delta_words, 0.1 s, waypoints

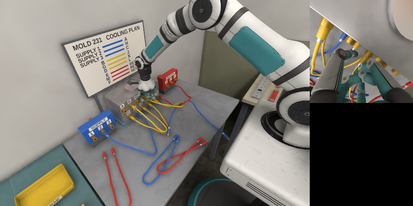R -94 553 724, -3 100 5, 86 0 52, 34, tips 0 -28 148, -15 4 119, 14 18 148, -14 19 147, 21 7 91. Base. Camera 678, -6 63 77, 100 9 0

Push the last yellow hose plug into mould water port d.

R right 0 tipaway 0 close 5t500506498i498501497m500499500r501500500l500499503 B500500500
